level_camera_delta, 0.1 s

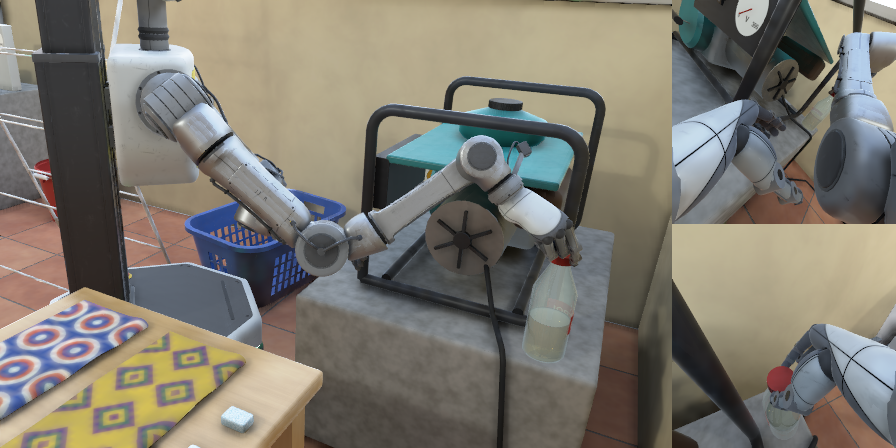R 430 416 920, 53 82 22, 39 0 -92, 25, tips 14 21 134, 15 76 135, 7 49 67, -11 47 60. L 26 521 1064, 47 37 -80, -86 0 -51, 93, tips 10 3 134, 25 -106 136, 6 -106 135, -11 -106 131. Camera 631, 2 38 93, 100 -4 0

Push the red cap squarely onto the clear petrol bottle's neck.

R500500500500500500500t500500500i500499499m500499501r500500500 L500500500500500500499t500500500i500500500m500499500r500500500
